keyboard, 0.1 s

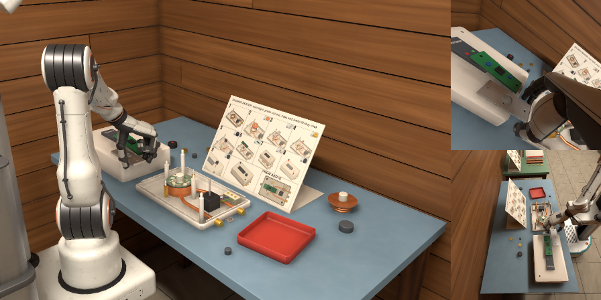R -298 699 1471, -3 100 2, 72 1 69, 65, tips 21 23 177, 34 110 178, 9 109 178, -14 60 84, -31 57 77. Base. Camera 787, 1 41 91, 100 -2 0

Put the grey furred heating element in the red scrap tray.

> a1 r1 x1 ring 0 2 -2 little 0 0 2
